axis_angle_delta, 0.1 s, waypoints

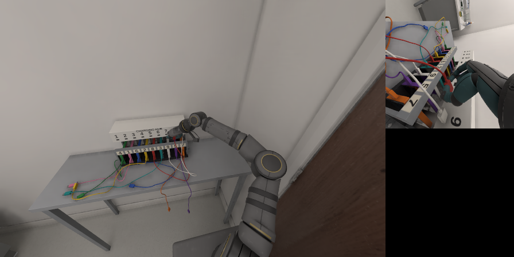R 582 128 1038, 51 3 -86, 3 100 5, 5, tips 15 27 91, 15 51 92, 5 38 52. Base. Camera 26 140 1503, 79 -17 -59, -21 -98 0

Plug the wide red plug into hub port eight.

position: 0.4 -0.3 -0.4; rotation: 0.06 0.10 -0.99 0.6; gripper: 0.0; thumb: 0.1 0.6 -0.3; index: 0.1 -0.6 -0.3; middle: 0.0 0.0 0.0
base: 0.0 0.0 0.0
